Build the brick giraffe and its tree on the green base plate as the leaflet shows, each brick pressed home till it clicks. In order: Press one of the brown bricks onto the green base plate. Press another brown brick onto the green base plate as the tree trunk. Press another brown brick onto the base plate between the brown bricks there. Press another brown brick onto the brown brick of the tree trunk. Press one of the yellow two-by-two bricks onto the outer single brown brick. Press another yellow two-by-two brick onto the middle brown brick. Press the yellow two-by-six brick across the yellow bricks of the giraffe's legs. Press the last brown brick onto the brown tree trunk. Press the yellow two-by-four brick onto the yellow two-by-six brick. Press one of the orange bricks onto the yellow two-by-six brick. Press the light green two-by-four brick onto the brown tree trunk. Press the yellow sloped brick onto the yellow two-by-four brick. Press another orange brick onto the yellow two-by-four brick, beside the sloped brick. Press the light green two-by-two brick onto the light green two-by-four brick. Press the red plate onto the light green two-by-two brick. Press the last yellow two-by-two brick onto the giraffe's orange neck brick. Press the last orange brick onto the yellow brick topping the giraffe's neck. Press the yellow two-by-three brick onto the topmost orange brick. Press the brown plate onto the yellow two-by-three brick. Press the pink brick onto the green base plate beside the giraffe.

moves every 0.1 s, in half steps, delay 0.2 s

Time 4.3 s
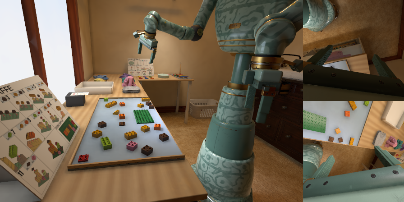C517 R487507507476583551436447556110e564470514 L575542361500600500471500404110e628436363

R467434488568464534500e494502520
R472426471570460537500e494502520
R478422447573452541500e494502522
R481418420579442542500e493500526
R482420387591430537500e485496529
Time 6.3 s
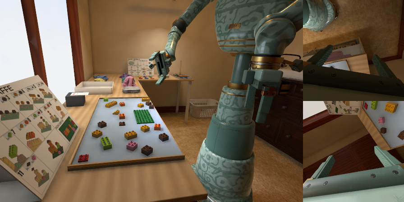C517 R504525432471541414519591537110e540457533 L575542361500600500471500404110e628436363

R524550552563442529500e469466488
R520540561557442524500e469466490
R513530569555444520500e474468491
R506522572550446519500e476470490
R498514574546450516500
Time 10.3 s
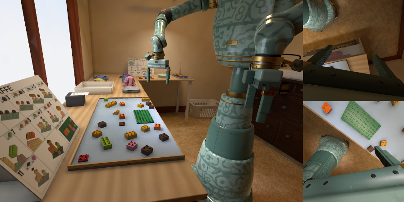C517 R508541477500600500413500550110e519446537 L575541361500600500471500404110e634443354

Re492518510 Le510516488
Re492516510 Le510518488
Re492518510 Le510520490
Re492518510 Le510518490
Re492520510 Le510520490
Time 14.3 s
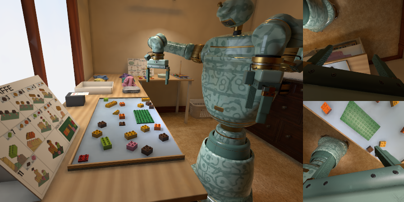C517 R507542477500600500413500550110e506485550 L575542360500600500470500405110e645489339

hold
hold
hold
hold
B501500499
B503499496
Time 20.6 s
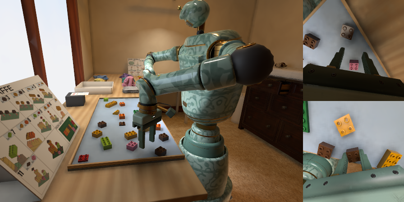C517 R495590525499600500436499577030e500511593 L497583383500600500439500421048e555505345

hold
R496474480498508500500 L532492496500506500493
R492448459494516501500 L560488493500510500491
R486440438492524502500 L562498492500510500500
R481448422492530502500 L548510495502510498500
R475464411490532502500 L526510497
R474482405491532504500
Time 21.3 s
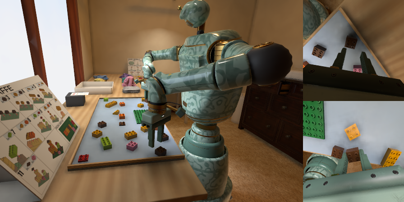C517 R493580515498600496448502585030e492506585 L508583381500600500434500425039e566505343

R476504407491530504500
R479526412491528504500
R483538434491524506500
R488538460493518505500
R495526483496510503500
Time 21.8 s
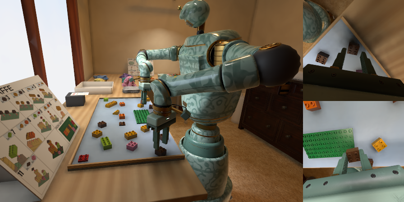C517 R486580490493599490474508596030e482510565 L510584381501600500433501426039e567505343

R499510496
hold
hold
hold
R502510500 L501520504498502500500
R502518500 L499536506
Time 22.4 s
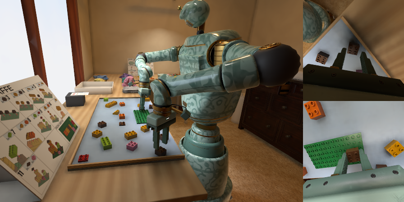C517 R485585487491599488480510597030e481512563 L510583381501600500433501426039e567505343

R500514498 L498534502
R497504496 L500522500e490502502
R497502494 L505510505e494498501
R495502495502500498500 L507502507
R498504498513500491500 L507498505
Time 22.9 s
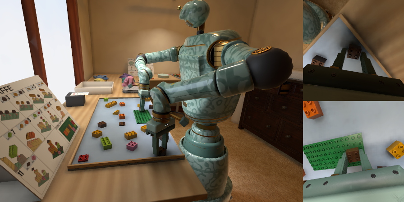C517 R485587486491599488480510597030e481514562 L510591382501600499432500427039e564506343

R500506500524500485500 L506496499
R502508502518500488500 L504498497
R502512502 L502502498500500500461
R503516504
R503516504
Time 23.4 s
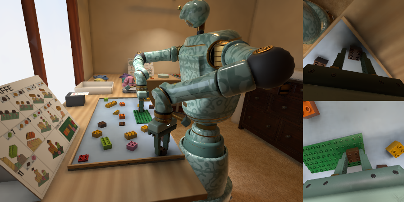C517 R484588485499600500480500598030e479512555 L511591382501600499432500427039e565506343

hold
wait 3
R500508502
R500502502500500500518
R500500502
hold
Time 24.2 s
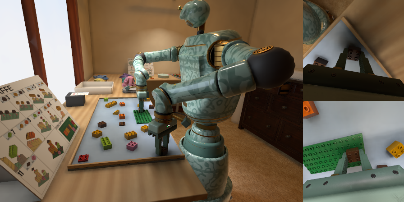C517 R484588485499600500480500598030e479512555 L511591382501600499432500427030e565507343

hold
hold
hold
L500500502500500500510
L500500502500500500509
hold
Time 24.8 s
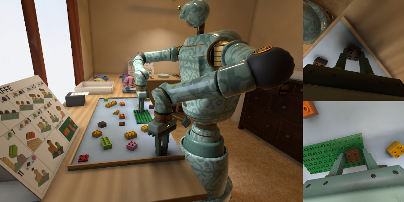C517 R484589486499600500480500598048e479512555 L511591382501600499432500427033e564506343

hold
L502492500
L502478500
L500468500
L500466500
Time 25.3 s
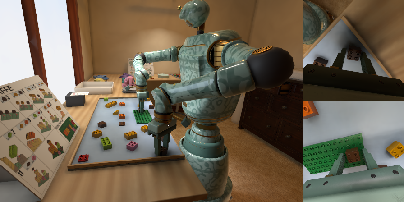C517 R484589486499600500480500598048e479512555 L511590382501600499432500427039e565506343

L500474500
hold
L502498502
hold
hold
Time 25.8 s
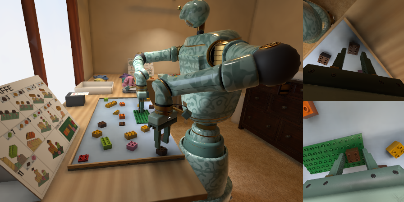C517 R484589486499600500480500598048e479512555 L511584382501600499432500427039e567504343

hold
R505468505500502500500 L500514500
R511440516500506500500 L500530498500500502500
R530448541500510500500 L502530500
R547472566502514500500 L502524500
R556492579502516498500 L500514502500500500500
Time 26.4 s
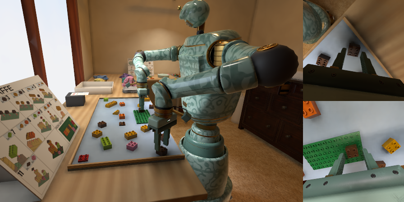C517 R486581488498600499483501599048e480506560 L511588382500600500432500427039e566506343

R554506577500514498500 L500506502500500500461
R545518563500512500500 L500502500
R533524545502510500500
R516518521
hold
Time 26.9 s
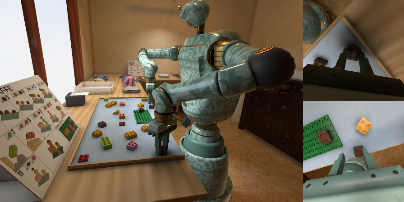C517 R498581506498600499495501600048e485506574 L511591382500600500432500427031e565507343

hold
R500498500
L498496502500502500500
L494476520502506500500
L488456543502510500500
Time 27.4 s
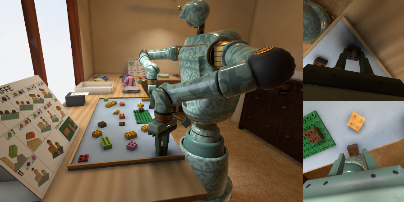C517 R500583508499600500497500600048e486507576 L511591382500600500432500427030e565507343

L481460573504518499500
L475476594506524499500e422496519
L471488603506526499500e408498528
L471494603508528500500e409504536
L471496603508528500500
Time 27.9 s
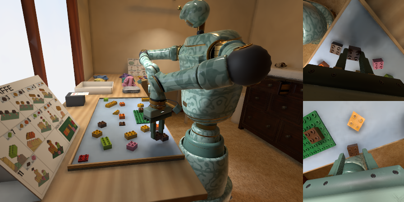C517 R500583508499600500497500600048e486507576 L505583403501600503420503440030e549505348

L471496603508526498500
L471496603508526498500
L473496603508528498500
L475498601506528499500
L473502595506524499500
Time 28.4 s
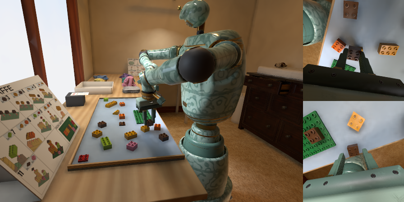C517 R500583508499600500497500600048e486507576 L497582431505599509407508464030e524508363

L478514578506520499500
L484522556504514499500
L493514528502508500500
L497504507
hold
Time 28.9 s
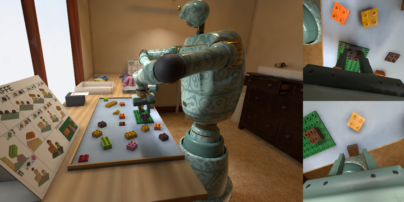C517 R500583508499600500497500600048e486507576 L492585450508599511403510480030e512512377

hold
hold
hold
R502514500 L502508502
R500530502500502500500 L502518502502500500500
R500532502 L503514504
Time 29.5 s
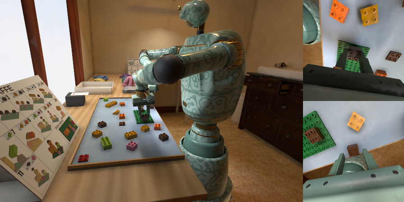C517 R500584508499600500497500600048e486508576 L492586450508599512403510480030e512513377

R500524500 L503504504
R502514500 L505500505
R502506500500500500460 L505502505496498503500
R500502500500500500460 L503504504485500509500
R500500500500500500460 L502506502476500515500
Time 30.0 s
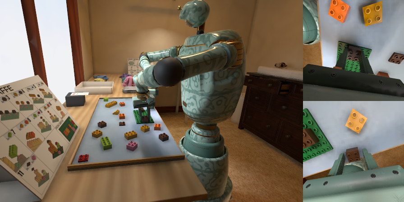C517 R500590508499600500498500600047e487512576 L493588451507599511403509479030e512514378

R500500502500500500490 L500508500484500511500
R500500500500500500490 L500512498494500503500
R500500500500500500490 L500514498
L500514498
hold
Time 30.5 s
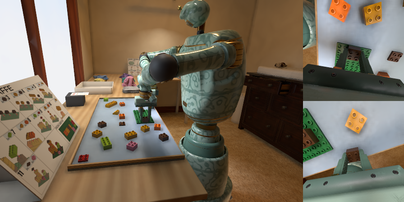C517 R500590509499600500498500600030e487512576 L493589451500600500402500479030e509512383

hold
hold
L500514498
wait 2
L500508498
L500502500500500500518
L500500500
hold
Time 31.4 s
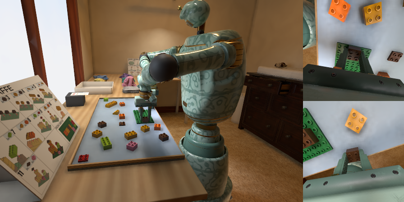C517 R500590509499600500498500600030e487512576 L493589451500600500402500479031e509512383

hold
R502500500
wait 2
R494474481498498498500 L508476486500498500500
R486450460495494497500 L517456470500494500500
R480442439495490495500 L529460450500488500500
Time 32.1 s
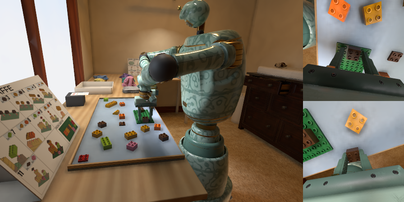C517 R500590508499600500498500600030e486511575 L493589451500600500402500479048e509511382

R475448421495488493500 L537476430500482500500
R468464410495488493500 L541490419500482500500
R466484407495488493500 L543496418500482498500
R468508410493488493500 L543498418500480498500
R472526418493490493500 L543498418500480498500
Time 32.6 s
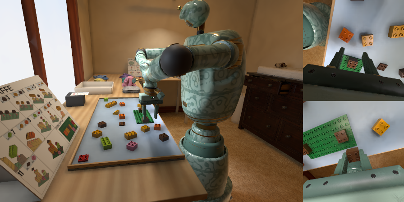C517 R493577488506600496488505599030e479505558 L502581433499600500406499466048e522505364

R478538437495492495500 L542500423498482500500
R486540460496494499500 L539502427498484500500
R492528481 L531510441500486498500
L525516459500490498500
R500502502500500500500 L512512479
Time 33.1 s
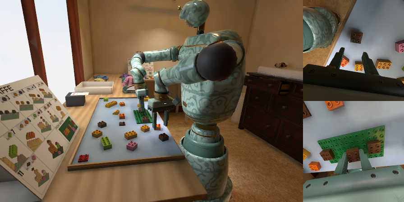C517 R487585471511599492480510598030e478513545 L513581412500600500413500450048e545505349

L505504493
R500500502
hold
L500502502
R500506500 L500514500
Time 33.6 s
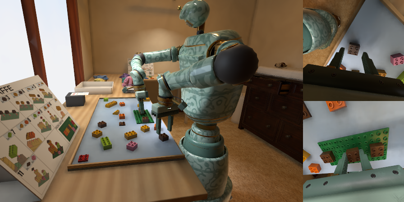C517 R487585471511599492480510598030e478513545 L515584408500600500415500448048e548505348

R502512500 L500528500
R504510497 L500530500
R506504497 L502524500
R506502497 L502514500
R506502499500500502500 L500508502500500500460
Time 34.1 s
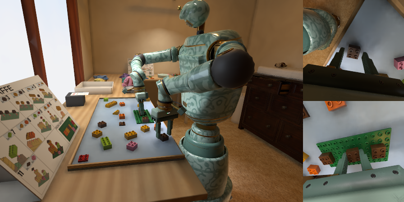C517 R487587470511599492480510598030e478514544 L515590408500600500415500448048e547509348

R504502499507500513500 L498502502500500500460
R500506500515500524500 L500500500500500500469
R500508500512500518500
R498512502
R498516502
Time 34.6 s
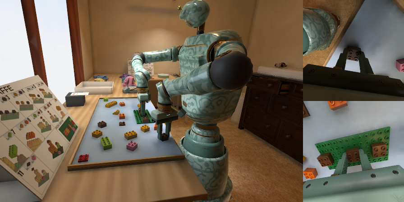C517 R488588470499600499480500598030e478511539 L515591408500600500415500448030e547509349

R498516502
hold
hold
R498508502
R500502502500500500518
R500500502
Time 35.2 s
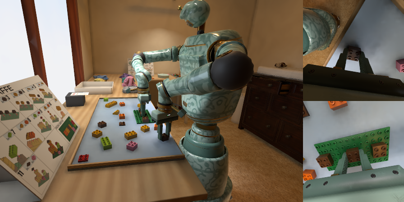C517 R488588470499600500480500598030e478512538 L515591408500600500415500448030e547509349

hold
hold
hold
hold
R499468504500494500500 L494474513500502500500
R498438513500486500500 L485452529500506498500
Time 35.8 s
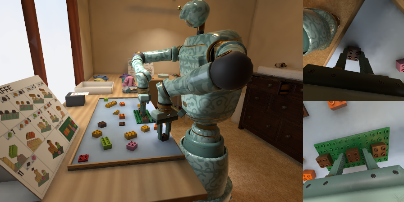C517 R488588470499600500480500598048e477512538 L515591408501600500415500448030e547509349

R495434538500476502500 L473454552497512494500
R493450560500468500500 L463468572497516493500
R488478578500466500500 L457480584498518492500e399482568
R488500588502466500500 L457486584498518492500
R489510592502466500500 L457488584499518494500
